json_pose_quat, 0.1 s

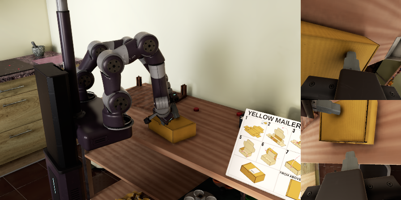R 347 -112 130, 41 52 -75, 26 -85 -46, 0. L 500 -10 87, 5 -56 -82, 19 -81 56, 0. Base. Camera -522 -1378 845, 49 79 -36, 84 -54 -3
{"right": {"position": [0.347, -0.112, 0.130], "rotation": [0.263, -0.932, -0.070, -0.238], "gripper": 0.000}, "left": {"position": [0.500, -0.010, 0.087], "rotation": [0.297, 0.950, 0.097, -0.003], "gripper": 0.000}, "base": [0.000, 0.000, 0.000]}

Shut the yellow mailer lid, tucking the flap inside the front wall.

{"right": {"position": [0.350, -0.132, 0.132], "rotation": [0.213, -0.958, -0.056, -0.185]}, "left": {"position": [0.492, -0.001, 0.099], "rotation": [0.277, 0.956, 0.095, -0.009]}}
